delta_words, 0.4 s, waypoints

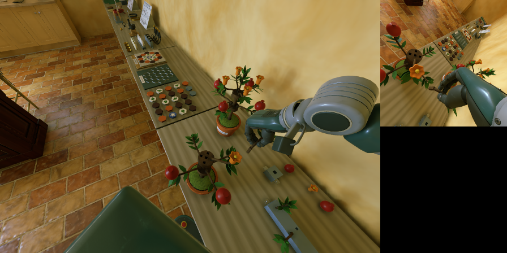R 204 366 222, 21 98 -6, -58 18 79, 3, tips 15 37 124, 23 56 125, 6 55 125, -10 42 56, -22 41 51. Base. Camera 1596, 0 79 61, 100 0 0

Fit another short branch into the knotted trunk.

R left 120 down 10 away 23 ccw 30 close 3t501513496i498493497m499493497r500500500l501500500 B500500500
